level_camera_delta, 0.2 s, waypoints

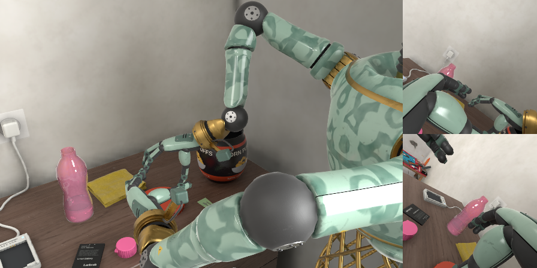R -82 456 689, -33 94 -3, -94 -33 11, 71, tips 13 -2 105, 18 81 105, 3 81 105. L -70 382 559, 41 9 91, 91 0 -41, 79, tips 13 7 104, 18 -84 106, 3 -85 105. Camera 599, 0 46 89, 100 0 0

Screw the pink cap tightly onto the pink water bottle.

R479493487474509502501t500500500i500501500m500500500 L500500500500500500501t500499501i500498500m500500500
